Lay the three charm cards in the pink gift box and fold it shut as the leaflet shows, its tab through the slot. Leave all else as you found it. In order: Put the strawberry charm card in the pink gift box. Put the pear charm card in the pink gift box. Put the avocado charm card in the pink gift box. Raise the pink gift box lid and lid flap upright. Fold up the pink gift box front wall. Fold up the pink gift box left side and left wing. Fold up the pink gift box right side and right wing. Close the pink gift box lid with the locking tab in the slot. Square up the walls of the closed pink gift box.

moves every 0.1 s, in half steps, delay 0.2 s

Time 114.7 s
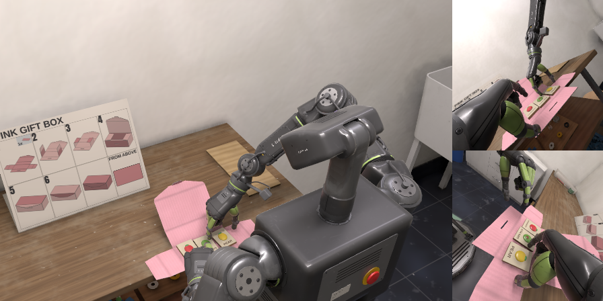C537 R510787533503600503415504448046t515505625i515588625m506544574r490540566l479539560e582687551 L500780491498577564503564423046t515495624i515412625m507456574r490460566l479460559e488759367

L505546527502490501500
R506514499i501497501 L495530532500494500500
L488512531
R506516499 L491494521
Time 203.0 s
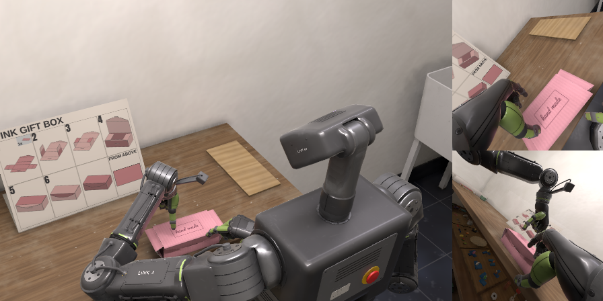C537 R508780512436575517427434518045t515505625i515588625m506544574r490540566l479539560e632777493 L473769524509599489511489401047t515496624i515411625m506457574r490459566l478461560e445739437

R502492572496472492500e498382638 L474492475540540491500
R485496572497484495500e479410595 L471492472540540491500
R473500567e465440564 L470492474540540491500
R472500552500498500500e466458544 L470494477542538492500
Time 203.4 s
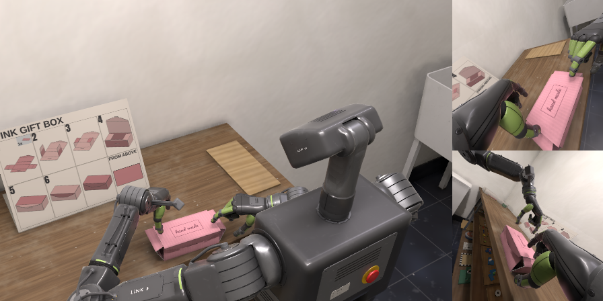C537 R512777526442581499419442498045t515505625i515588625m506544574r490540566l479539560e636753532 L468767520514598516482518403047t515496624i515411625m506457574r490459566l478461560e442738417

R480500535e474470530 L472500478542538492500
R490500520e485484516 L478514480533532493500
L485536486524524496500
L493544492514514498500
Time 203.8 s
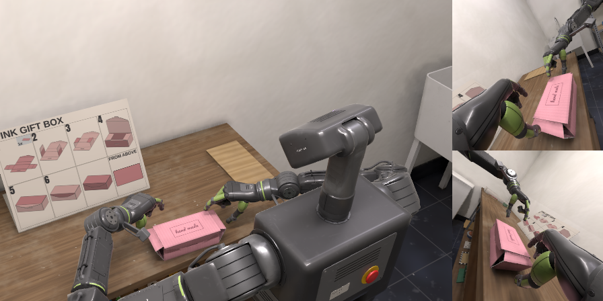C537 R506778539443582497418443496045t515505625i515588625m506544574r490540566l479539560e629743543 L461766516528588539458547423047t515496624i515411625m506457574r490459566l478461560e445740406

L501540496506506499500
R501498498 L502526497
L503510500
hold
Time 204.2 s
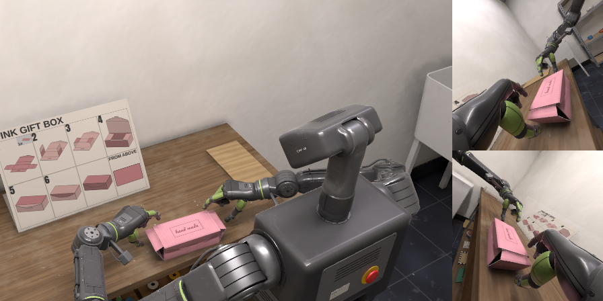C537 R506778540443582497418443496045t515505625i515588625m506544574r490540566l479539560e629742543 L459774514535582546450557435047t515496624i515411625m506457574r490459566l478461560e449748407

L503498500
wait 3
R502496497
hold
R502498497
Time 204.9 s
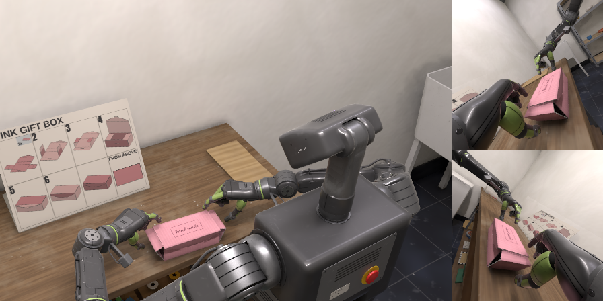C537 R506778540443582497418443496045t515505625i515588625m506544574r490540566l479539560e629742543 L459776514535582545450557435047t515496624i515411625m506457574r490459566l478461560e450749407

hold
hold
R497498498 L507498501
R492498494 L512498504
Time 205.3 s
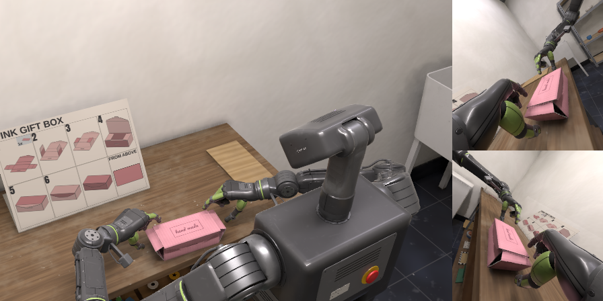C537 R506778539443582497418443496045t515505625i515588625m506544574r490540566l479539560e629742543 L459776514535582545450557435047t515496624i515411625m506457574r490459566l478461560e450749407

R486500492 L519498508500502500500
R482500491 L523496510
R480498490 L523496510
R481498488500502500500 L523496510
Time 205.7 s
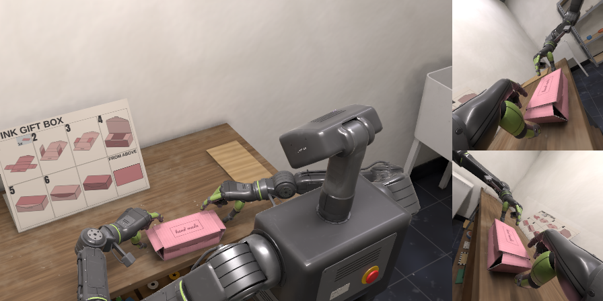C537 R504778538443582497418443496045t515505625i515588625m506544574r490540566l479539560e627744542 L461776515535582545450557435047t515496624i515411625m506457574r490459566l478461560e450749408

R481498488 L523498510
R481500488 L523498510
R483498492 L520498510501502498500
R488500493t501503500 L517498508
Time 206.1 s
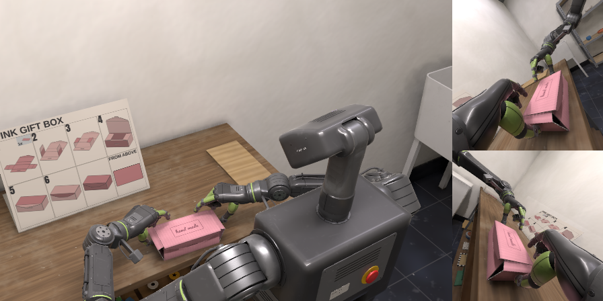C537 R499778536443582497418443497046t515505624i515588625m506544574r490540566l479539560e623749540 L466776518535582545450557435047t515496624i515411625m506457574r490459566l478461560e450750410

R494500495t502505500 Lt502496501
Lt502494501
Rt503507501 Lt503493501
Rt503508501 Lt504492501
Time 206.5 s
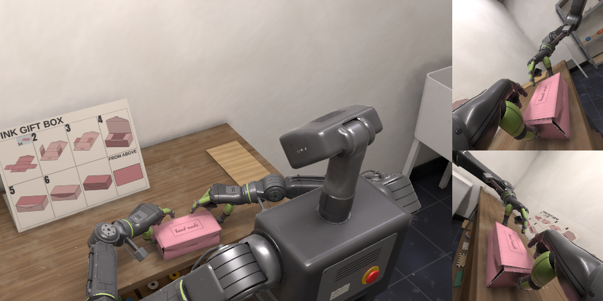C537 R496778535443582498418443497050t513501624i515588625m506544574r490540566l479539560e620751540 L468776519535582545449557435051t513500624i515411625m506457574r490459566l478461560e451751411

Rt503509501 Lt504491501
R497498495 L508500503
R493498492t503509501 L510498503t504491501
R493498492 L512496504t504491501
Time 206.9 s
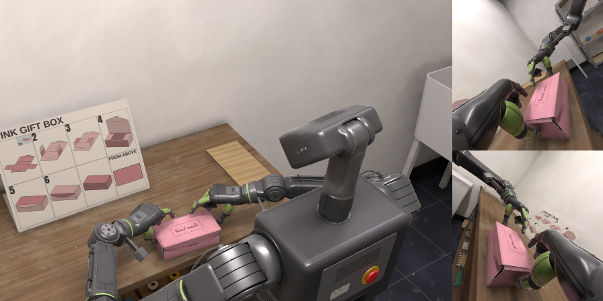C537 R496778535444582498418443497048t514502624i515588625m506544574r490540566l479539560e620751540 L468776519535582545449557435050t514499624i515411625m506457574r490459566l478461560e451751411

R492496494t504510500 L512496504t504490501
Rt505511500 Lt504489501
Lt504490500
hold
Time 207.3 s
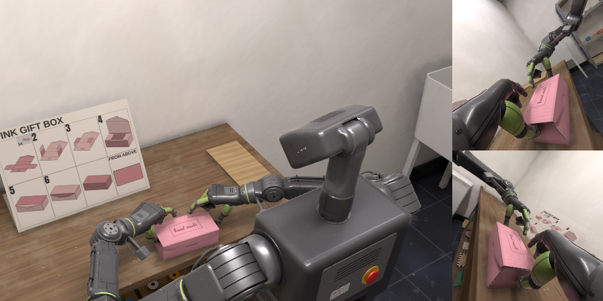C537 R495778534444583498417444496047t513504624i515588625m506544574r490540566l479539560e619752540 L469776520535582545449557435049t514498624i515411625m506457574r490459566l478461560e451751412

hold
Rt503506501 Lt501497500
Rt503505501 Lt501498500
L504500498t501499501
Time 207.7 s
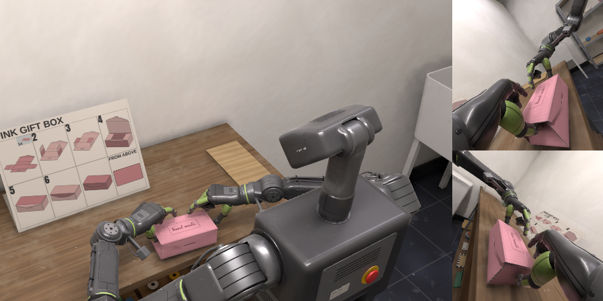C537 R495778534443582498418443496043t515507624i515588625m506544574r490540566l479539560e619752539 L470776520536582545449557436042t517491624i515411625m506457574r490459566l478461560e451751412

R502496497 L501500498t501500501
R504498498t502505500 L498498496
R506498499t502504500 L497498495t500499500
R507498501 L492500494
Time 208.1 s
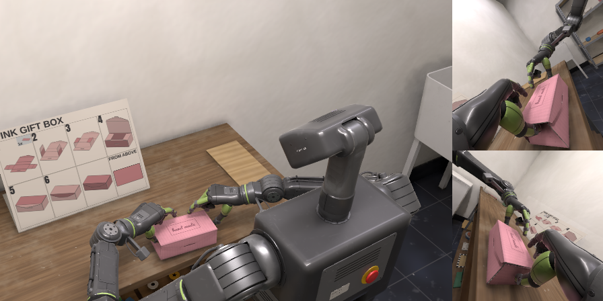C537 R495778534443582498418443496043t516507625i515588625m506544574r490540566l479539560e619752539 L469776520536582545449557436045t516493625i515411625m506457574r490459566l478461560e451752412

R507498501t501501499 L489500494t500500499
R509498502t500499499 L489500494t500501500
Rt498496500 L491500493t499502500
R504498501t498496500 L492500494t499502500
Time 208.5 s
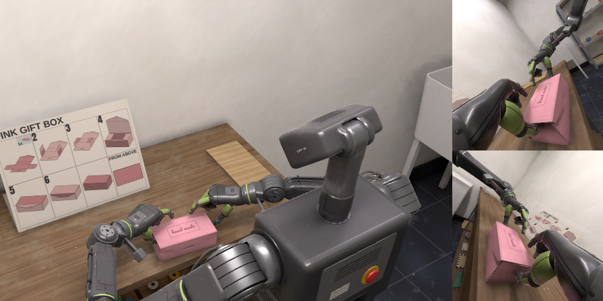C537 R496778535443582498418443497040t518510624i515588625m506544574r490540566l479539560e620752539 L467776519536582545450558436044t516493624i515411625m506457574r490459566l478461560e451751411

Rt498497500 L494500495
L495498496
hold
R503498500 L501498498t500501500
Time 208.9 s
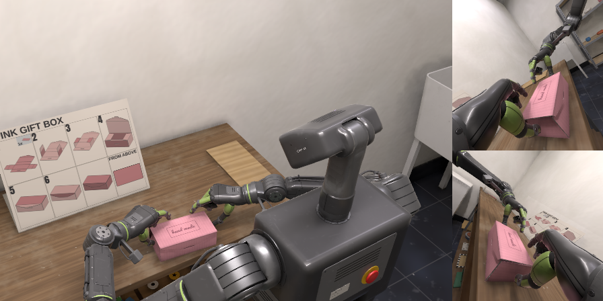C537 R496778535443582497418443497045t515506624i515588625m506544574r490540566l479539560e620751540 L465777518536582545450558436046t515495624i515411625m506457574r490459566l478461560e451751410

hold
hold
R502498497500500497500
R499500494501500493500 L503496500
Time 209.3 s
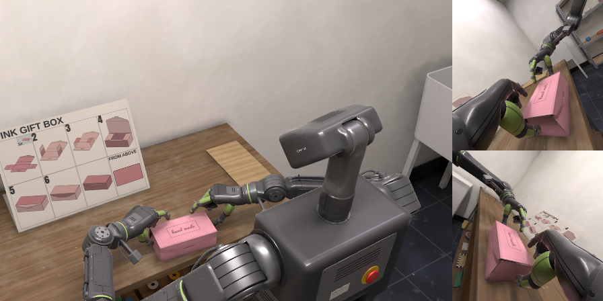C537 R497778535443582498418443497045t515506624i515588625m506544574r490540566l479539560e620751540 L465777518536582545450558436047t515495624i515411625m506457574r490459566l478461560e451751410

R495500493501500486500 L504494498502502501500
R492500491500502477500 L504494498
R493502489500502474500
R493502489500502477500 L503496500
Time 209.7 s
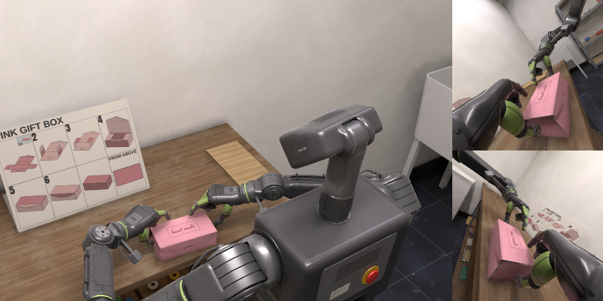C537 R496779534450587498413450497045t515506624i515588625m506544574r490540566l479539560e618751540 L465776518536582545449558436047t515496624i515411625m506457574r490459566l478461560e451751410

R496502492501500483500
R498500493501500488500
hold
L503498500500502500500
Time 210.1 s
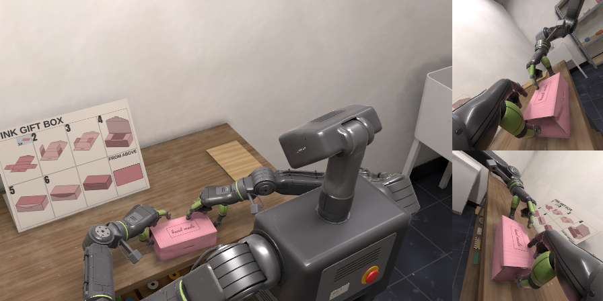C537 R495780532464593499407464498045t515506624i515588625m506544574r490540566l479539560e612750542 L465776518536582545449558436047t515496624i515411625m506457574r490459566l478461560e451751410

hold
hold
R503500500
R503504500
